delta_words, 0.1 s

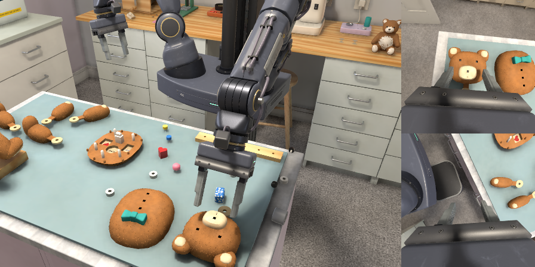R -285 441 1140, 18 96 -19, -71 0 -70, 58. L 32 517 505, -20 87 -46, -92 0 40, 67. Base. Camera 625, 0 56 83, 100 0 0

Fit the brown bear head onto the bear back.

R right 0 L down 6 near 1 B500500500
